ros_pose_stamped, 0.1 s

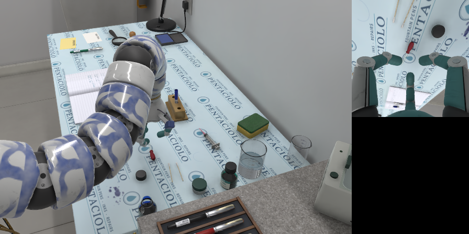R 470 234 83, -3 6 -100, -100 -7 2, 37, tips 0 -26 133, 23 13 132, -23 13 133. Camera 484 -490 723, 7 79 -62, 100 -8 0
pose: {position: {x: 0.4703, y: 0.2343, z: 0.0832}, orientation: {x: -0.729, y: 0.683, z: 0.030, w: 0.013}}
gripper: {position: 0.0374}
thumb: {thumb_x: 0.0000, thumb_y: -0.0263, thumb_z: 0.1330}
index: {index_x: 0.0233, index_y: 0.0133, index_z: 0.1324}
middle: {middle_x: -0.0234, middle_y: 0.0134, middle_z: 0.1327}

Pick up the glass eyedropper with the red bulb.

pose: {position: {x: 0.4682, y: 0.2295, z: 0.0597}, orientation: {x: -0.767, y: 0.641, z: 0.001, w: 0.002}}
gripper: {position: 0.0377}
thumb: {thumb_x: 0.0000, thumb_y: -0.0268, thumb_z: 0.1330}
index: {index_x: 0.0235, index_y: 0.0133, index_z: 0.1325}
middle: {middle_x: -0.0233, middle_y: 0.0140, middle_z: 0.1331}
